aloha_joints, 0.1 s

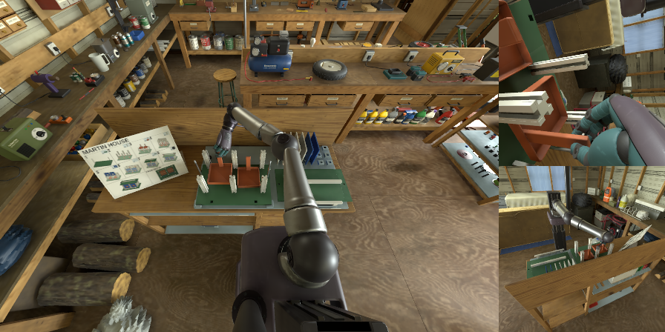R joints -4 91 75 32 -31 104 -164, 559 318 193, -12 59 -80, -99 -17 2, 1, tips 16 39 123, 23 57 125, 4 54 126, -9 41 57, -19 35 60. Torso joints 873. Base. Head 0 56. Camera 15 155 887, 56 0 -83, 0 -100 0
[-0.070, 1.590, 1.305, 0.563, -0.549, 1.814, -2.868, 0.01, 0.016, 0.039, 0.123, 0.023, 0.057, 0.125, 0.004, 0.054, 0.126, -0.009, 0.041, 0.057, -0.019, 0.035, 0.060, 0.873, 0.000, 0.000, 0.000, 0.000, 0.977]

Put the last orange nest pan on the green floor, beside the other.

[-0.084, 1.638, 1.301, 0.532, -0.577, 1.796, -2.903, 0.00, 0.018, 0.069, 0.108, 0.020, 0.038, 0.117, 0.005, 0.039, 0.116, -0.009, 0.041, 0.057, -0.018, 0.036, 0.060, 0.873, 0.000, 0.000, 0.000, 0.000, 0.977]
